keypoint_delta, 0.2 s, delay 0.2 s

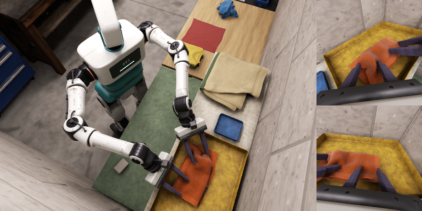R 91 908 62, 65 66 -39, -52 0 -86, 57. L 179 904 185, 33 65 -68, -90 0 -44, 64. Base. Camera 1298, -1 90 44, 100 1 0

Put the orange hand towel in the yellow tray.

R499504496501500504496500496 L504504502500500500500500500 B500500500
